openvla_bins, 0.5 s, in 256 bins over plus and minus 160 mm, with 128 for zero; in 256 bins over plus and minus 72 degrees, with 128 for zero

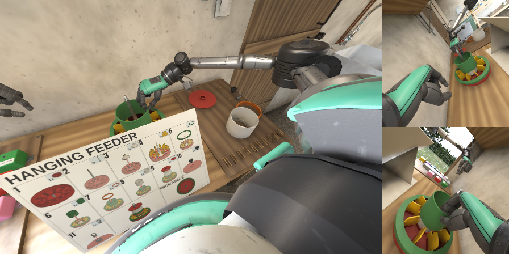R -178 -80 523, -37 66 65, -83 7 -55, 0, tips 15 39 124, 23 52 125, 4 51 125, -10 43 56, -22 42 51. L -483 -48 367, 23 39 89, -71 69 -12, 5, tips 15 -33 125, 16 -61 126, 6 -44 75, -10 -40 66, -22 -39 60. Base. Head -31 50. Camera 517, 3 -60 -80

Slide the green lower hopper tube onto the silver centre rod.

127 139 142 128 127 128 0 128 128 128 128 128 128 128 128 128 128 128 128 128 128 128 128 128 128 128 128 128 12 128 128 128 128 128 128 128 128 128 128 128 128 128 128 128 128 128 128 128 128
